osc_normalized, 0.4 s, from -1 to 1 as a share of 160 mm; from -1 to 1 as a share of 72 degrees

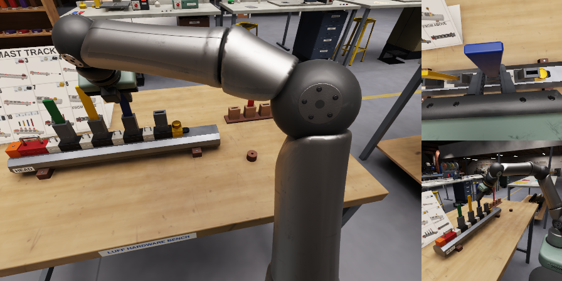R 539 286 1055, 61 2 -79, 3 -100 0, 23. Base. Head -10 41. Camera 16 136 1330, 74 -13 -66, -17 -99 0

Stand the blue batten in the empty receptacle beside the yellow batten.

[0.001, 0.001, -0.056, 0.000, 0.000, 0.000, 0.76, 0.000, 0.000, 0.000, 0.000, 0.000]
